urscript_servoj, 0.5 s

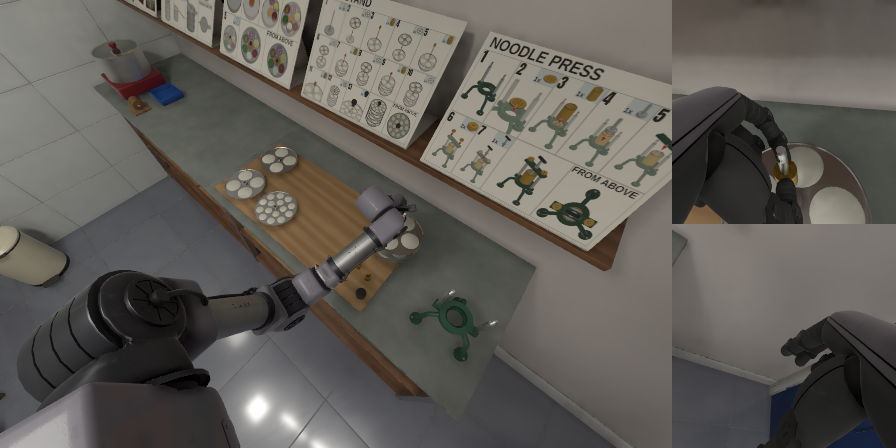R joints 21 3 116 -7 -100 0, 523 -318 283, 0 -13 -99, 99 -11 1, 96, tips 15 -12 123, 26 105 124, 5 106 125, -16 106 122, -40 102 103. L joints 21 6 90 -2 -71 55, 624 320 181, 27 -36 -89, -70 -71 7, 6, tips 15 -31 108, 22 -59 110, 5 -45 63, -12 -42 56, -28 -39 51. Torso joints 550. Base. Head 56 57. Camera 199 58 850, 30 46 -84, 83 -55 0
servoj([0.3700, 0.0486, 2.0255, -0.1247, -1.7458, 0.0074]) # right
rq_move(0) # right
set_thumb([0.015, -0.012, 0.123]) # right
set_index([0.026, 0.105, 0.124]) # right
set_middle([0.005, 0.106, 0.125]) # right
set_ring([-0.016, 0.106, 0.122]) # right
set_little([-0.040, 0.102, 0.103]) # right
servoj([0.3693, 0.1078, 1.5669, -0.0392, -1.2340, 0.9558]) # left
rq_move(239) # left
set_thumb([0.015, -0.031, 0.108]) # left
set_index([0.022, -0.059, 0.110]) # left
set_middle([0.005, -0.045, 0.063]) # left
set_ring([-0.012, -0.042, 0.056]) # left
set_little([-0.028, -0.039, 0.051]) # left
set_torso([0.550])
set_base([0.000, 0.000, 0.0000])
set_head([0.9843, 0.9921])

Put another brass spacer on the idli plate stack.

servoj([0.3342, 0.0972, 1.4295, -0.0575, -1.0594, 0.9715]) # left
rq_move(255) # left
set_thumb([0.017, -0.037, 0.106]) # left
set_index([0.022, -0.053, 0.106]) # left
set_little([-0.027, -0.039, 0.051]) # left
